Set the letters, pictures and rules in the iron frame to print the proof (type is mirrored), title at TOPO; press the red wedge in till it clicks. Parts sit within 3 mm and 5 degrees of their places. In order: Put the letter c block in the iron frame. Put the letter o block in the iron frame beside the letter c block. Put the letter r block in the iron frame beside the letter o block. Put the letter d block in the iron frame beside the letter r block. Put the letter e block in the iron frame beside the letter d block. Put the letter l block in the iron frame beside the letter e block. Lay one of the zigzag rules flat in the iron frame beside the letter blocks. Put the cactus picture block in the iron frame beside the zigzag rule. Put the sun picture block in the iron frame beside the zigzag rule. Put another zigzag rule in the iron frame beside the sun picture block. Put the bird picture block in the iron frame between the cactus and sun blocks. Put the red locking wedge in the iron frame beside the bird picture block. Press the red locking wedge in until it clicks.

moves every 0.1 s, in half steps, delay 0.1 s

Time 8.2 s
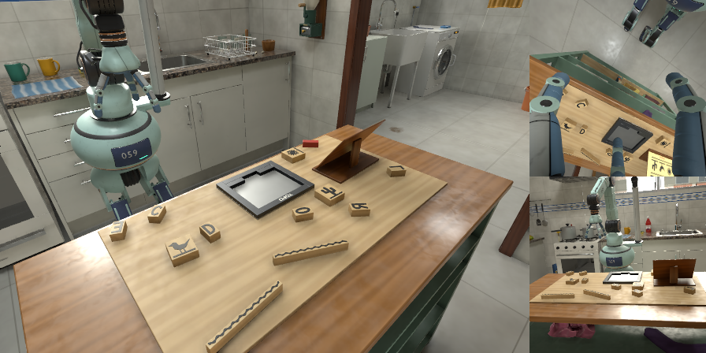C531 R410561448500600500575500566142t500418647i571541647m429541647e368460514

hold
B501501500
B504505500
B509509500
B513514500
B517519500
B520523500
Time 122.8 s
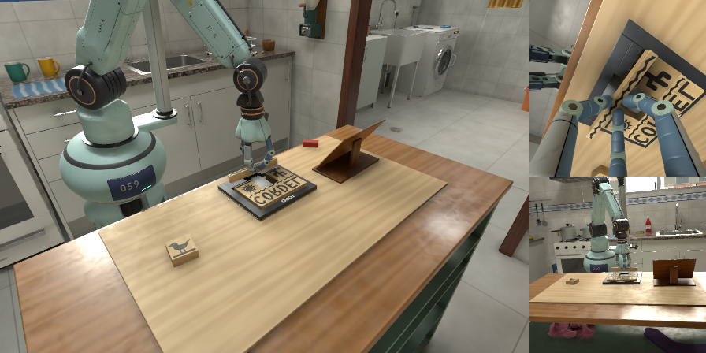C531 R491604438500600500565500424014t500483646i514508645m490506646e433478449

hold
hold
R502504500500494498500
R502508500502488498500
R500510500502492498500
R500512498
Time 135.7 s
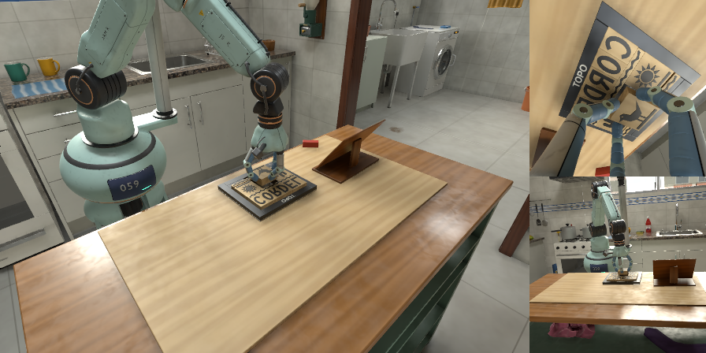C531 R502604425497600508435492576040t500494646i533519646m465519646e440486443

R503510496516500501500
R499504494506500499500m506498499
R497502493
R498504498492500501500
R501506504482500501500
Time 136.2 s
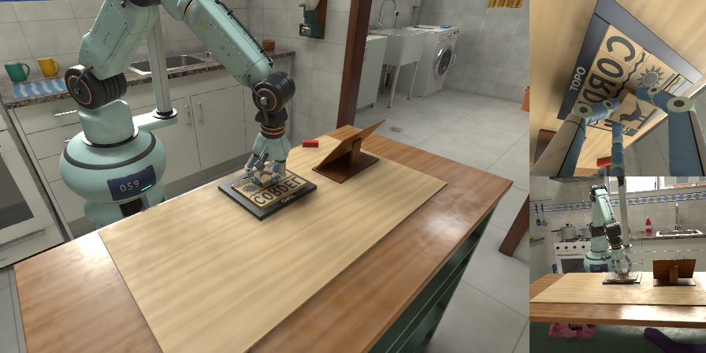C531 R503606424496598518435484575040t500495646i533518646m465519646e442490438

R501508508479500502500
R501510506486500501500t500499500i496499500
R501510504492500501500
Rm506499500
Ri495499499m505499499
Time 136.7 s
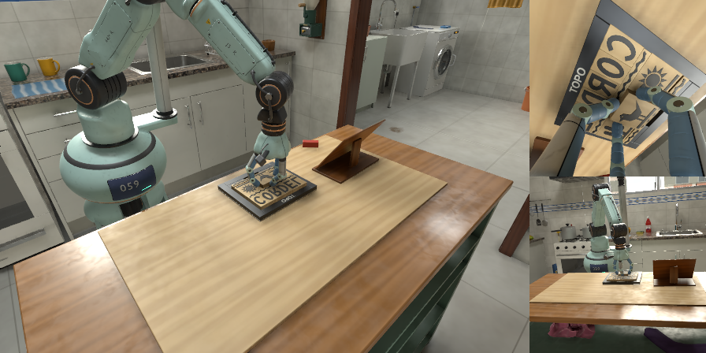C531 R503608425495600504435494576040t500494646i534519647m466519646e443489442

Rt500501500
R500502500t500502499i495498499m504498499
Rm505498499
Ri496498499m504499499
Rt500500501i499500500m501500500
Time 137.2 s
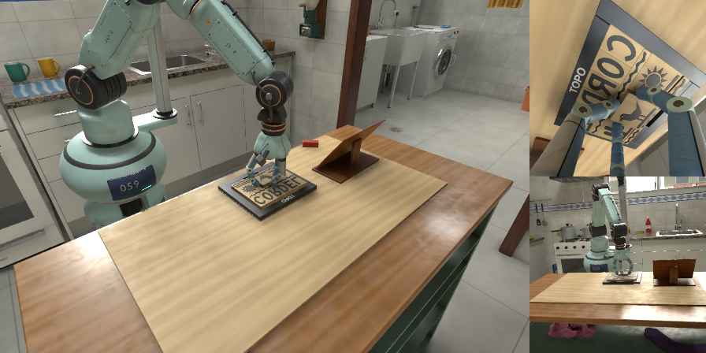C531 R503609425495600504435494576040t500495645i534519647m465519646e443489442

Rt500498500i501501500m499501500
Rt500496500i503502500m497502500
Rt500493500i504503500m496503500
Rt500468501i515509500m485509500
R500500500t500448499i527516499m472517499
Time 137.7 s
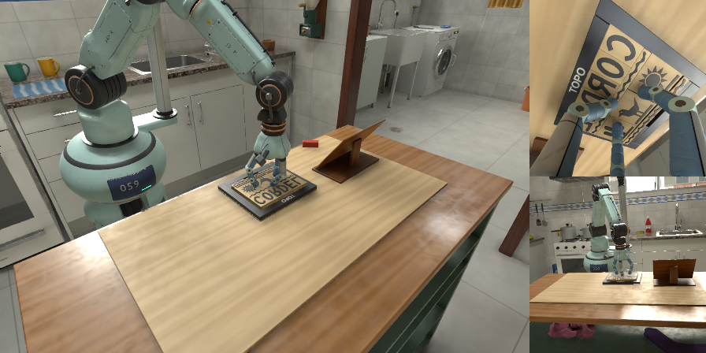C531 R503609425495600505435494576047t500491645i537520647m462521646e443489442

Rt500436495i527516499m466520497
Rt500451494i515510499m482511499
Rt500471495i502502500m498501500
Rt500502502i495497500m509495501
Rt500514506i492495500m511494501
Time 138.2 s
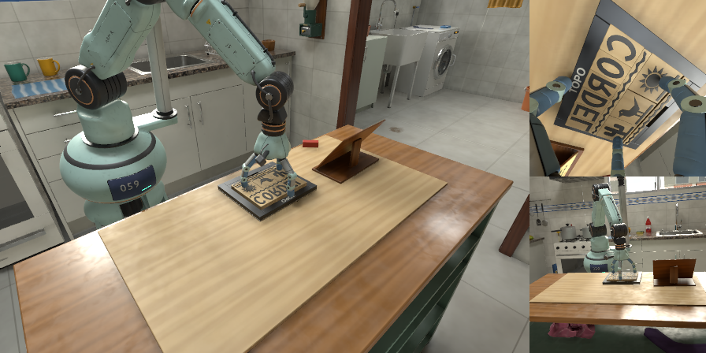C531 R503609425495600504435494576133t500423640i561536647m435537646e443489442

Rt500516505i492495500m510494500
Rt500509503m508496500
hold
Rt500503500
Rt500502500
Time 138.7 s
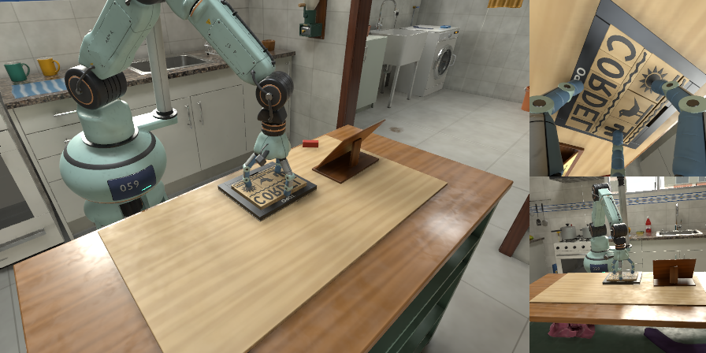C531 R503608425495600504435494576106t500438646i553530647m447531646e443489442

Rt500502500
R500496502
R503476507
R509460518500502500500
R528468550500514500500
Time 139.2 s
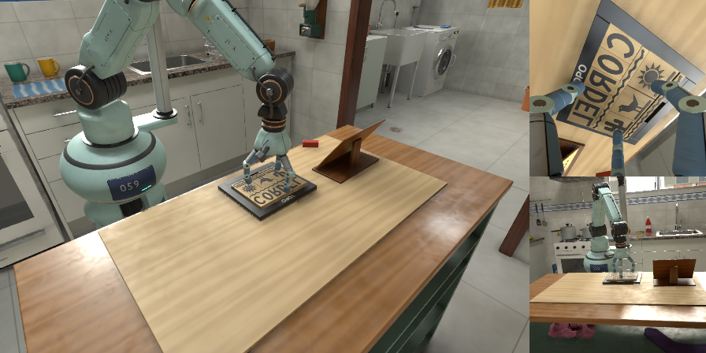C531 R503605426495600504435494576105t500440646i553530647m448531646e442488442

R544488583498526500500t500499500
R553500599496532499500
R557502602498536500500
R553500599498540500500
R553500601498542500500
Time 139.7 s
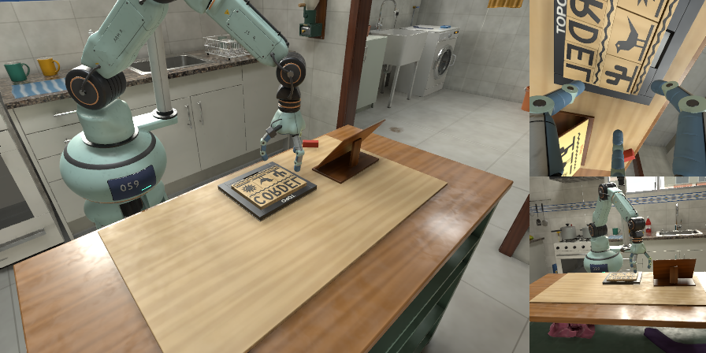C531 R516602449496600503459496591105t500440646i553530647m448531646e446489453

R553500601496542497500
R555502601496542497500
R553502601498540498500
R551500599500538498500
R545500585500530498500
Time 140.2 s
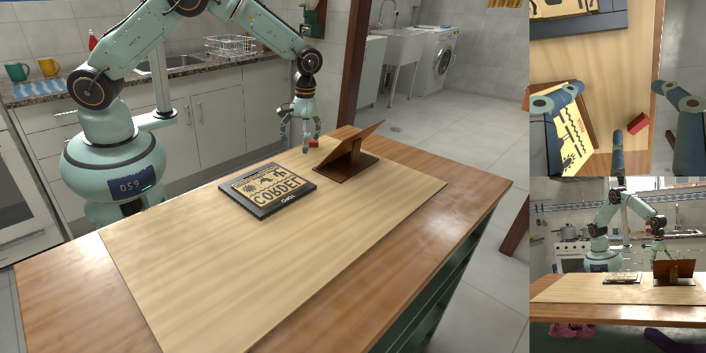C531 R530602477498600500496500600105t500440646i553530647m448531646e455497467

R538504572498522498500
R528510550500512498500
R517514531500504498500
R508510514500502498500
hold
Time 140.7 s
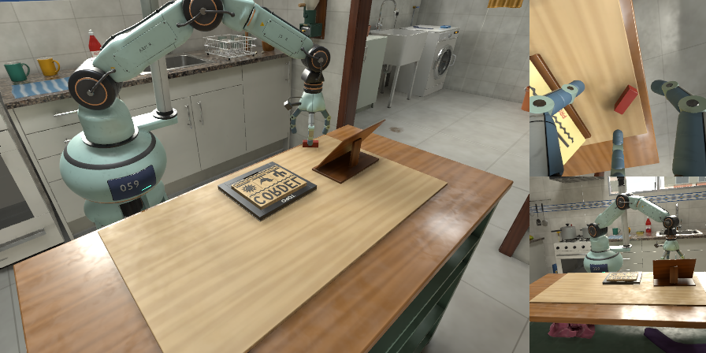C531 R538605492499600500511501599105t500440646i553530647m448531646e461506477

hold
R500500498
hold
hold
hold
R505512497t500512500i490494500m511494500
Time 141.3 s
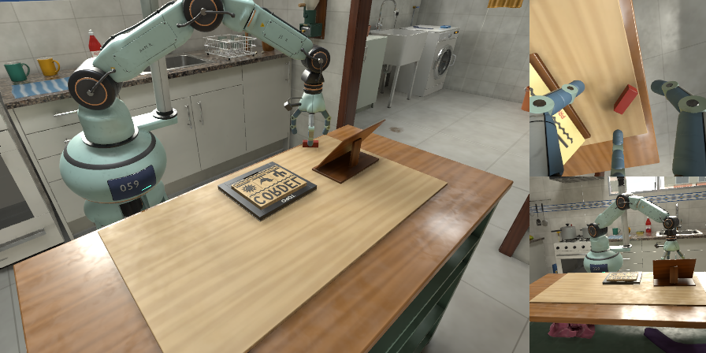C531 R538605492500600500511500599105t500440646i553530647m448531646e461506477

R507526495500498500500
R505530497i490494500m511494500
R502530498t500505500i490494500m510494500
R500522498t500503500i489494500m510494500
R500512500t500504500i489494500m510494500
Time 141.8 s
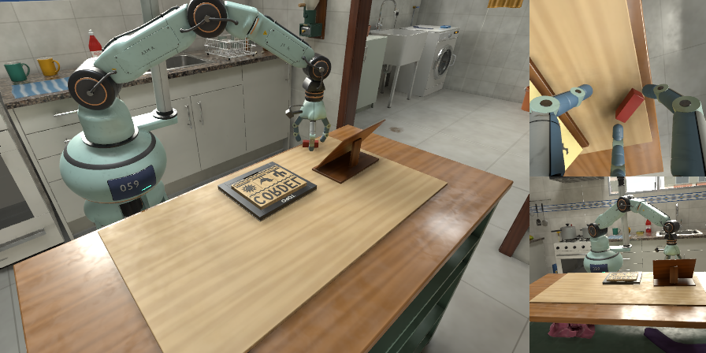C531 R539611491500600500510500599077t500452646i540523647m461523647e463510477

R500504500t500511500i495498500m504497500
R500502500t500505500i499500500m501499500
Rt500502500i495498499m505498499
Ri494497499m506497499
Rt500503499i491495498m509495498
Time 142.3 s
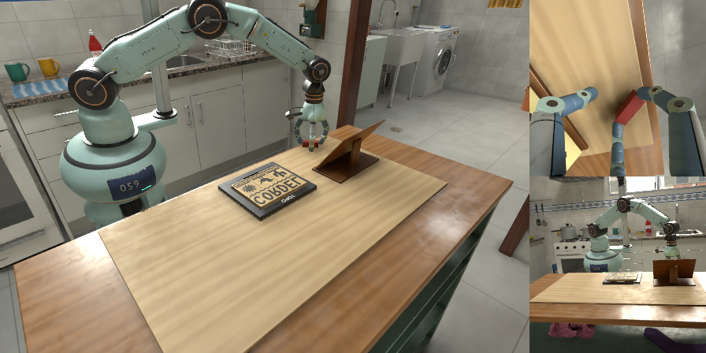C531 R539612491500600500510500599064t500459647i535519647m466519647e463511477

hold
hold
Rt500501500m508498499
hold
R500484500500502500500
R500458500
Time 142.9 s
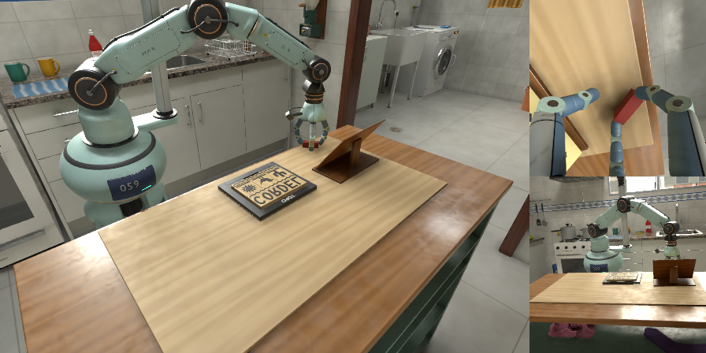C531 R539612491500600500510500599060t500462646i534516646m466516646e463511477

R484442487500522500500
R459442466500554500500
R438458448500578500500
R428482438500590500500
R426496438502594500500
